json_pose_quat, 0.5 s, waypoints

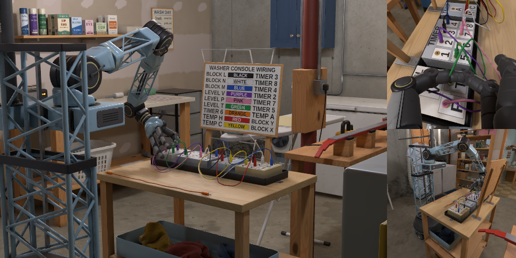R 750 59 93, 7 -79 -60, -100 -4 -7, 0, tips 0 -12 154, 30 95 177, 0 4 156, -30 95 176. Base. Camera -1437 -1426 607, 83 53 -16, 53 -85 -1
{"arm": {"position": [0.750, 0.059, 0.093], "rotation": [0.286, 0.636, -0.631, 0.341], "gripper": 0.000, "thumb": [0.000, -0.012, 0.154], "index": [0.030, 0.095, 0.177], "middle": [0.000, 0.004, 0.156], "ring": [-0.030, 0.095, 0.176]}, "base": [0.000, 0.000, 0.000]}

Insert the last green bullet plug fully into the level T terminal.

{"arm": {"position": [0.749, 0.063, 0.098], "rotation": [0.292, 0.636, -0.627, 0.342], "gripper": 0.023, "thumb": [0.000, -0.025, 0.158], "index": [0.030, 0.120, 0.161], "middle": [0.000, 0.024, 0.160], "ring": [-0.030, 0.122, 0.160]}}
